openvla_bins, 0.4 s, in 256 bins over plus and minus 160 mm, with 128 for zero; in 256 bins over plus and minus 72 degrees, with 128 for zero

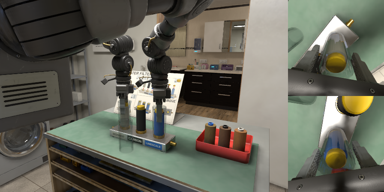R 62 82 797, 1 97 23, 8 -23 97, 68. L -90 60 891, 1 97 24, 7 -24 97, 68. Base. Camera 402, -1 -97 -23

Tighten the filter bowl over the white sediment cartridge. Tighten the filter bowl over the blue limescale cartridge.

127 128 128 128 108 123 112 128 128 128 128 108 123 105 128 128 128
